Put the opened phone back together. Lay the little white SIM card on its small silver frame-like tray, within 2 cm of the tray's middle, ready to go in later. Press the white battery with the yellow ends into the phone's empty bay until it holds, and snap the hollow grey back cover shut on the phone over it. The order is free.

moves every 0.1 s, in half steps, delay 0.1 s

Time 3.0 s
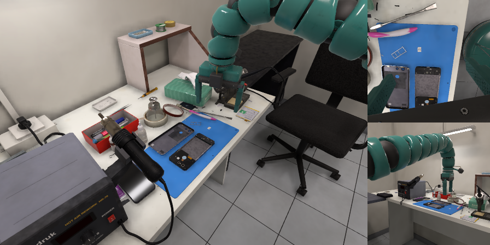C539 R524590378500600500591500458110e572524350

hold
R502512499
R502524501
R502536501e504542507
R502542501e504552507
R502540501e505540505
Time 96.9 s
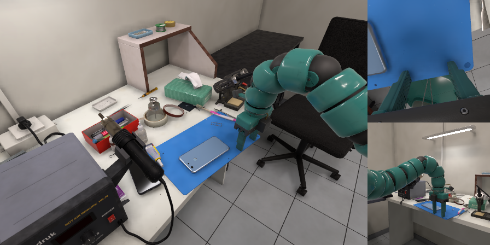C539 R548617363497600503576500565058e582560318

R484508477
R484508477500500500500
R485508479
R485508479
R485508479
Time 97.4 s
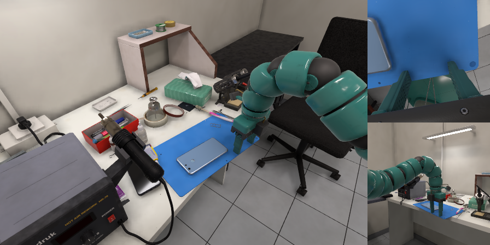C539 R545617359497600503576500565058e581560316

R485508479
R485508479
R485508481
R486508482
R490508485
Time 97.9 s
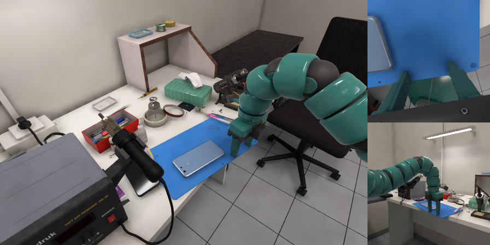C539 R542617355497600503576500565058e580559313

R491508487
hold
hold
hold
hold
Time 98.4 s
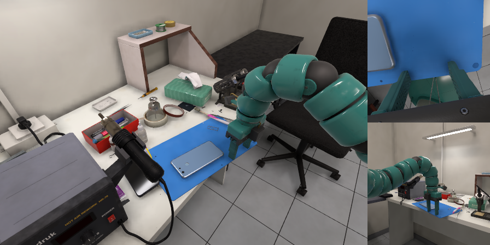C539 R541617354497600503576500565059e579559313

hold
R496508493
R494508490500498500500
R491508487
R488508482500496500500
R486508482e491514487
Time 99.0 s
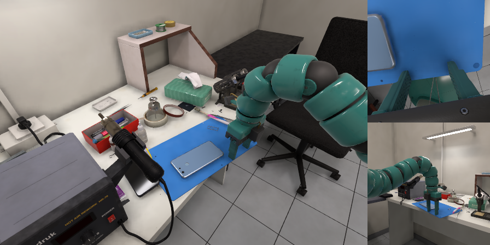C539 R540617354497600503576500565059e579559313

R488508482500496500500
R486508482500496500500
R488508482500496500500
R488508482500496500500
R488508482500496500500
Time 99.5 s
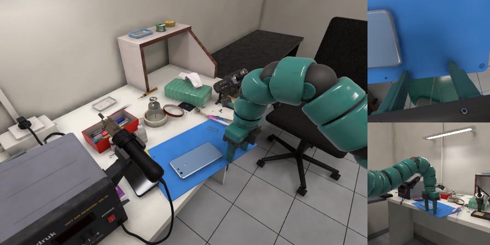C539 R538617351497600503574500567059e578560311

R490508485
R492508485
hold
hold
hold
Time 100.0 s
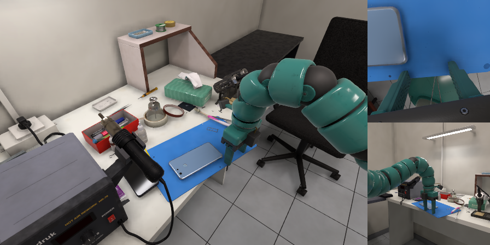C539 R536617349497600503573500568060e577560310

R498508493
R498506493
R498502493
R499496496
R499490502
R501484513498502499500
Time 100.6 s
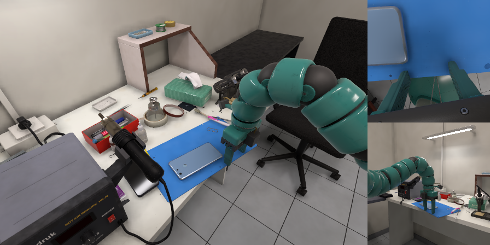C539 R536616349497600503573500569059e577560309

R500484531499508498500
R498488545497512497500
R498492551497514497500
R498490551498512499500e515470581
R495494546498510499500e518466578
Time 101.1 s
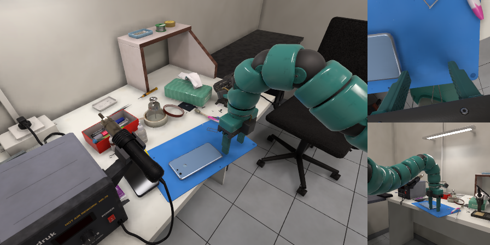C539 R536613359500600501578499562059e578554327

R493496540498506499500e511468570
R490500526e507476550
R490500514499502502500e506482531
hold
R497496503
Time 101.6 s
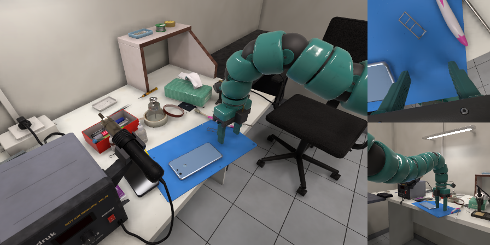C539 R534613367501600500581499559059e580548338

R500498500
hold
R501500498
R499504498e503496505
R499508498e503494511
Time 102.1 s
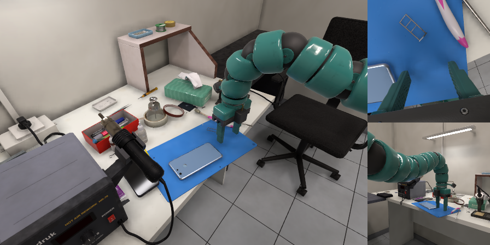C539 R534613367500600500581500559059e580548338

R501512498e505494512
R501516496e507494512
R501512498e504494514
R502508501500498500500e505492512
R505506504e508486517
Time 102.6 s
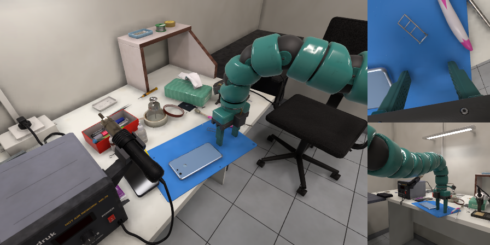C539 R534617367500600500581500559059e581546341

R508506508500496500500e509486519
R511506513500496500500
R512506516500496500500
R510506515500496500500
R511506513501496498500
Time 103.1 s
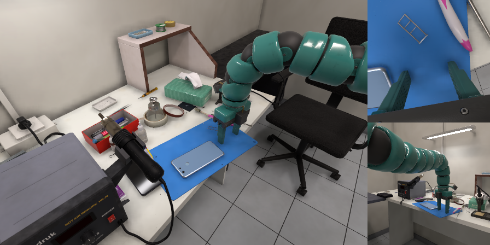C539 R535617370500600500579500562059e583543345

R511506513501496498500
R512506516500496500500
R514506516500496500500
R513506514501496498500
R511506513501496498500
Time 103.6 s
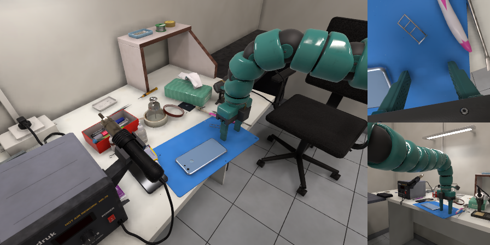C539 R537617374500600500576500565059e585542347

R511506513500496500500
R509506511500496500500
hold
R503506503
hold
hold
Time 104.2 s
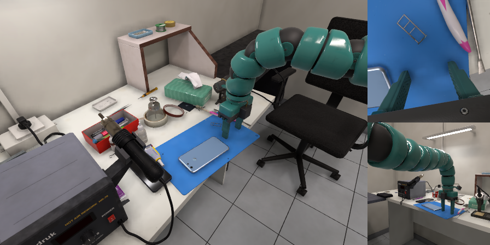C539 R539617376500600500574500567059e586542349

hold
R502502501
R504498499500500500521
R508492494
R512486487502500501500
R518488472502502501500
R518490466503502503500e530516461
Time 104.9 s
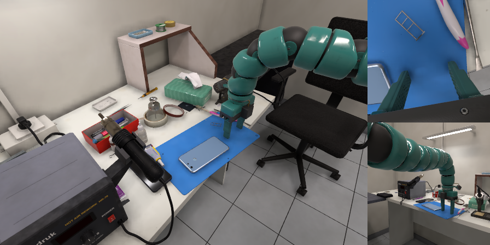C539 R540615375500600500574500567063e588541348

R497482474504496507500e503538445
R487482486504496507500e477550433
R513504485500502500500e469558427
R532518482497506495500e476550439
R528516481e488530455
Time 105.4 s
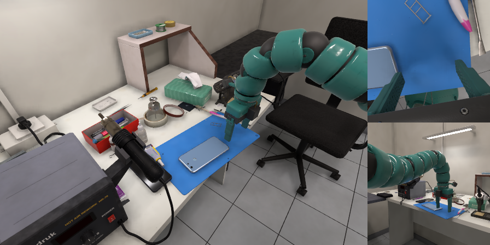C539 R542612370495600503574501567080e588550334

R515506483501502498500e493514467
R511502484e496508470
R511502484e494510469
R511502484502500499500
hold
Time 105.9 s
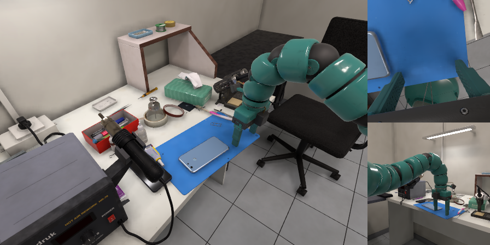C539 R547614366497600502576501565080e585555324

hold
hold
hold
R501504498
R501508498e492514498
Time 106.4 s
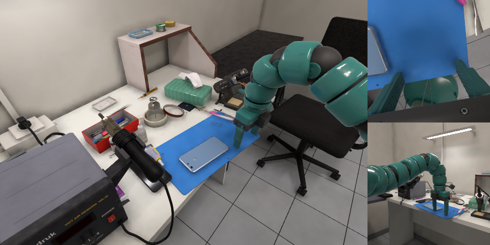C539 R548614365497600503576500565080e585555321

R501510498e490518497
R499510498e494514498
R501510498e498510499
R500508500e496512501
R500508500e496514499
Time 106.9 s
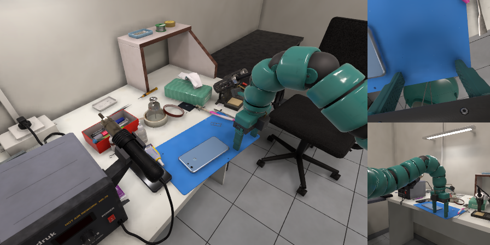C539 R548617365497600503576500565080e584558321

R500508500e496512501
Re496512499
hold
hold
hold
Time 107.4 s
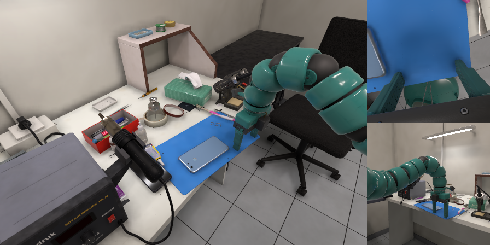C539 R548617365497600503576500565080e583560321

R499508498
R497508495
R493508490500502500500
R490508485
R485510481
R485510479
R485508479
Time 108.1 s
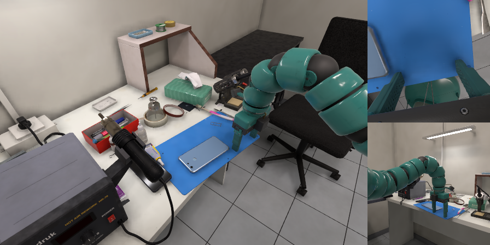C539 R547617364497600503577500564078e582560320

R484508477
R486510477
R484510477500500500500
R484510477
R484508477
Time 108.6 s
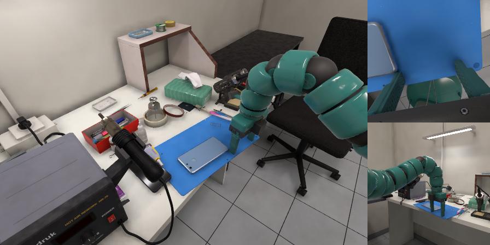C539 R544617360497600503577501564081e581560317

R485510479
R485510479
R486510482
R490508483
hold
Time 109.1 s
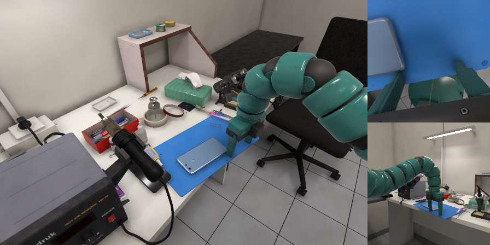C539 R541617357497600503577500564078e580559316

R494508490
hold
hold
R496504491
R498500493500500500491
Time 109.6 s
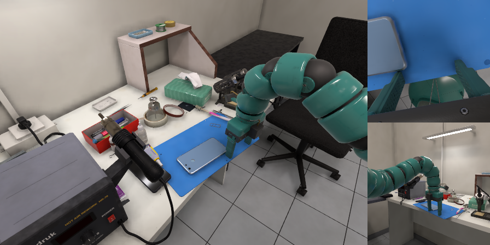C539 R541617357497600503577500564079e580559315

R501494498
R505488504498498499500
R514488516498492501500
R522490527497488503500
R529494531497488503500
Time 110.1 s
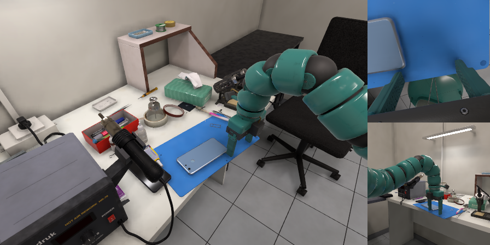C539 R542615358497600502575501566080e580558316

R529496531498486501500
R528496533498486501500
R526496532497486503500
R522496525499488504500
R516498517499492502500
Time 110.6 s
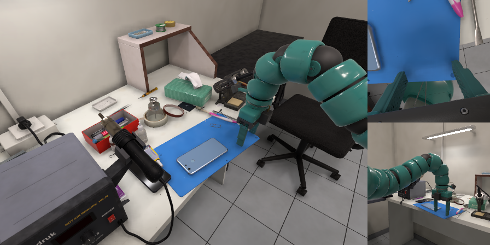C539 R549614367494600499566505575070e585558324

R508498508
hold
hold
R500502500
R502506501
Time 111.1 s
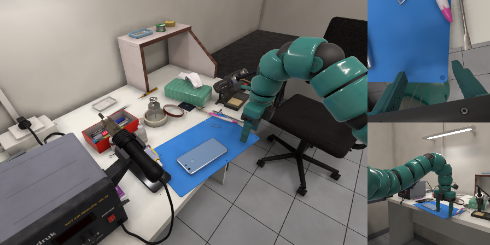C539 R551614370493600498564506577070e586558326

R504510501
R502512501
R502512501
R501510498
R501508498
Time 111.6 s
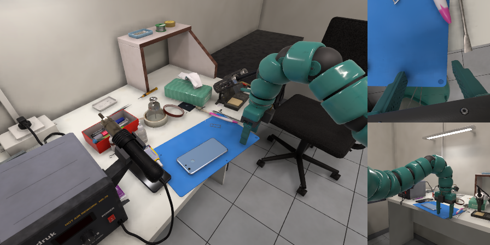C539 R552617370493600498564506577070e587560327

R501506498
R501508498
R501508498
hold
hold
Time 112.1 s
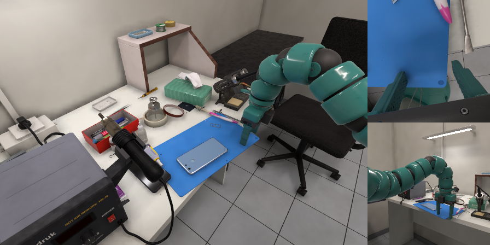C539 R552617370492600498564506577070e587560327

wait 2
R497506495
R494506492
R491506487
R490506485
R488508482
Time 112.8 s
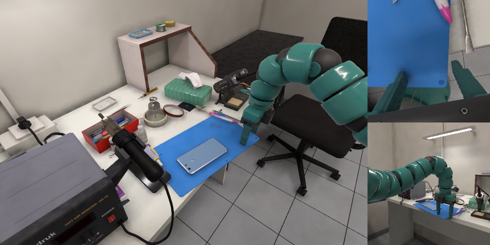C539 R552617370493600498564506577069e587560327

R490508485
R486508484
R486508484
R488506484
R488506482
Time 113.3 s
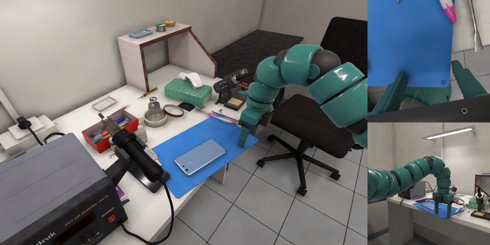C539 R549617367493600498564506577069e586560325

R488508482
R488508484
R488506484
R486506482
R488508484
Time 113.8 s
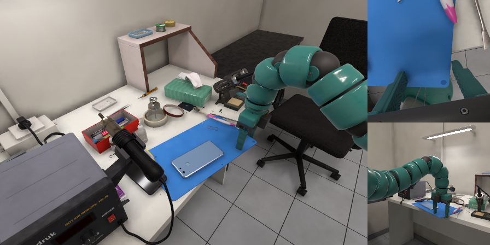C539 R548617365493600498564506577070e585560323

R491506487
hold
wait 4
R494506490
R493506490
R490506485
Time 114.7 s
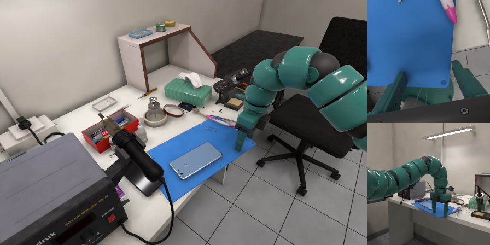C539 R547617364493600498564506577070e584560322

R486508482500496500500
R488506484
R488506484
R486506482
R486506482
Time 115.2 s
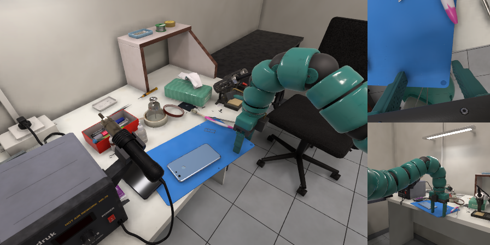C539 R545617362493600498564506577070e584560321

R488506484502496499500
R488506484
R486508482500496500500
R488508484500496500500e492512492
R488506484
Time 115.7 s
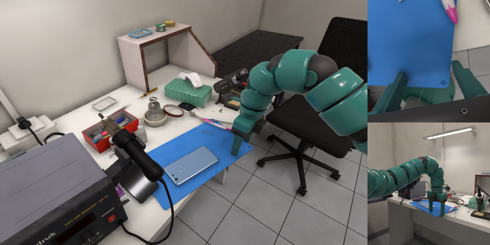C539 R543617359493600498563506577070e582560319

R485508481
R490506485500496500500
R488506482
R490508485502496499500
R491506487
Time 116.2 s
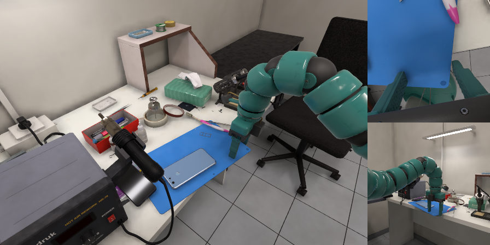C539 R541617357493600498562506578071e581560318

R493506488
R493508488500496500500
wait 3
R494508490
R493508490
R492508485
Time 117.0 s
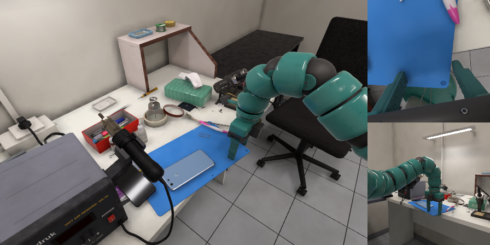C539 R540617356493600498562506578071e581560317

R488508482500494500500
R488506484
R486506482
R488508484
R488506484
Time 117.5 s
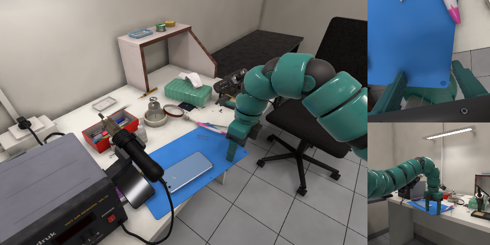C539 R538617354493600498561506579071e580560316

R486506482500494500500
R486508482
R488506484
R486506482
R486506482502494501500
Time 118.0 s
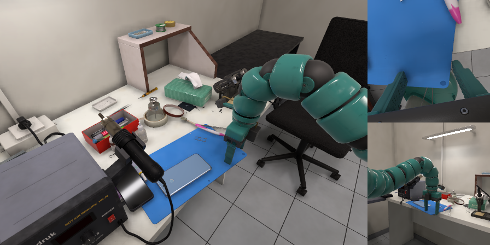C539 R536617352493600497560506580071e579560315

R490506485
R491506487
R491506487
hold
hold
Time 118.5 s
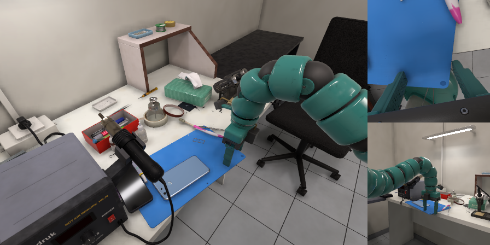C539 R535617350493600498559506580071e579560314

hold
hold
R494504492
R495500495
R497496495
R501490498
